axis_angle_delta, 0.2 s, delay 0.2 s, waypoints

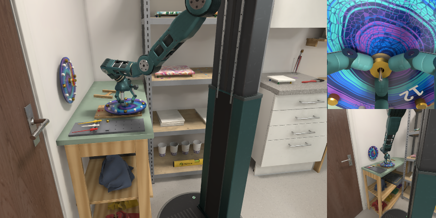R 276 -426 898, -2 1 -100, 100 3 -2, 22, tips 0 -21 137, 16 9 136, -16 9 136. Base. Camera 582 684 1330, -41 -83 -38, -89 45 0

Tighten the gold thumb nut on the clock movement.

position: 0.1 0.2 0.0; rotation: 0.00 -0.11 0.99 5.5; gripper: 2.1; middle: 0.0 0.0 0.0
